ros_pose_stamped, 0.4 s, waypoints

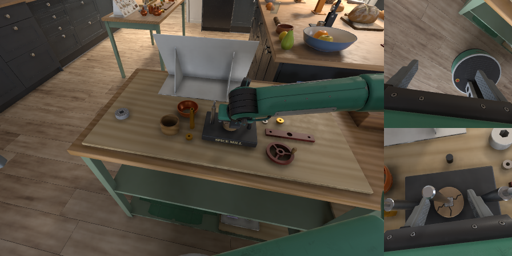R 569 -261 71, 54 -20 -82, -34 -94 0, 72. L 436 419 191, 0 0 -100, 0 -100 0, 110. Base. Camera 133 -16 526, 68 -15 -72, -21 -98 0
right_pose: {position: {x: 0.5692, y: -0.2614, z: 0.0710}, orientation: {x: 0.938, y: -0.166, z: 0.298, w: 0.052}}
right_gripper: {position: 0.0721}
left_pose: {position: {x: 0.4358, y: 0.4194, z: 0.1907}, orientation: {x: -1.000, y: 0.000, z: 0.001, w: 0.000}}
left_gripper: {position: 0.1100}
base: {forward: 0.0000, left: 0.0000, turn_left: 0.000}

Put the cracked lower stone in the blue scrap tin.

right_pose: {position: {x: 0.5691, y: -0.2617, z: 0.0595}, orientation: {x: 0.939, y: -0.166, z: 0.298, w: 0.051}}
left_pose: {position: {x: 0.4358, y: 0.4193, z: 0.1910}, orientation: {x: -1.000, y: 0.000, z: 0.000, w: 0.000}}
base: {forward: 0.0000, left: 0.0001, turn_left: 0.000}
